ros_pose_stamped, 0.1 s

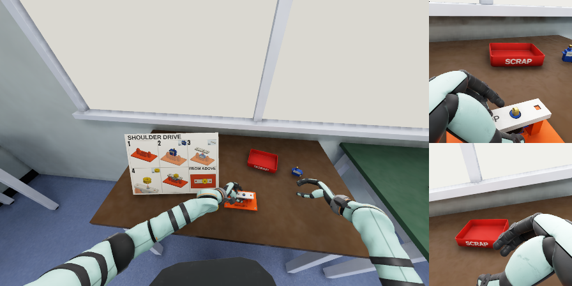R 361 -368 152, 41 71 -57, 87 -50 0, 36, tips 13 15 104, 18 63 105, 4 64 105. L 401 -153 53, -13 -72 -68, -98 18 0, 27, tips 12 -12 105, 12 -67 106, 5 -36 62. Base. Camera 83 -8 676, 73 -5 -68, -7 -100 0
right_pose: {position: {x: 0.3606, y: -0.3684, z: 0.1519}, orientation: {x: -0.768, y: -0.444, z: -0.399, w: 0.233}}
right_gripper: {position: 0.0358}
right_thumb: {thumb_x: 0.0128, thumb_y: 0.0151, thumb_z: 0.1045}
right_index: {index_x: 0.0177, index_y: 0.0630, index_z: 0.1052}
right_middle: {middle_x: 0.0036, middle_y: 0.0638, middle_z: 0.1051}
left_pose: {position: {x: 0.4013, y: -0.1525, z: 0.0525}, orientation: {x: 0.587, y: -0.704, z: 0.256, w: 0.308}}
left_gripper: {position: 0.0268}
left_thumb: {thumb_x: 0.0122, thumb_y: -0.0120, thumb_z: 0.1046}
left_index: {index_x: 0.0125, index_y: -0.0665, index_z: 0.1057}
left_middle: {middle_x: 0.0053, middle_y: -0.0365, middle_z: 0.0622}
base: {forward: 0.0000, left: 0.0000, turn_left: 0.000}

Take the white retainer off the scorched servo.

right_pose: {position: {x: 0.3605, y: -0.3683, z: 0.1518}, orientation: {x: -0.768, y: -0.444, z: -0.399, w: 0.233}}
right_thumb: {thumb_x: 0.0130, thumb_y: 0.0147, thumb_z: 0.1049}
right_index: {index_x: 0.0176, index_y: 0.0632, index_z: 0.1053}
right_middle: {middle_x: 0.0035, middle_y: 0.0637, middle_z: 0.1048}
left_pose: {position: {x: 0.4021, y: -0.1522, z: 0.0523}, orientation: {x: 0.585, y: -0.706, z: 0.255, w: 0.308}}
left_gripper: {position: 0.0217}
left_thumb: {thumb_x: 0.0122, thumb_y: -0.0160, thumb_z: 0.1046}
left_index: {index_x: 0.0125, index_y: -0.0620, index_z: 0.1057}
left_middle: {middle_x: 0.0054, middle_y: -0.0365, middle_z: 0.0618}
